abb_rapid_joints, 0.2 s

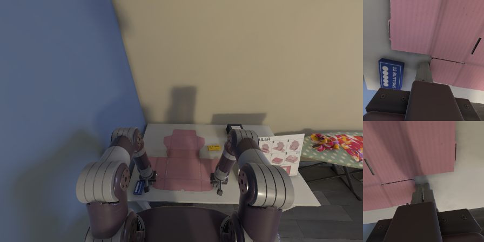R joints 5 32 60 89 27 0 -31, 336 -213 792, 0 0 -100, -1 -100 0, 8. L joints 3 33 58 88 25 0 -30, 345 206 792, 1 0 -100, -2 -100 0, 0. Torso joints 769. Base. Camera 24 2 1650, 73 1 -69, 2 -100 0
T_ROB_R: MoveAbsJ [4.8,32.3,59.5,88.5,27.5,-0.5,-31.5], vmax, fine, tool0;
T_ROB_R: g_MoveTo 7.7;
T_ROB_L: MoveAbsJ [3.4,33.5,57.8,88.3,25.2,-0.2,-29.6], vmax, fine, tool0;
T_ROB_L: g_MoveTo 0.0;
Set_torso [768.8];
Set_base [0.0,0.0,0.0];

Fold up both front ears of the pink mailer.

T_ROB_R: MoveAbsJ [4.8,31.5,60.5,88.1,27.5,-0.3,-31.4], vmax, fine, tool0;
T_ROB_L: MoveAbsJ [4.0,33.1,58.3,87.9,25.0,-0.1,-29.8], vmax, fine, tool0;
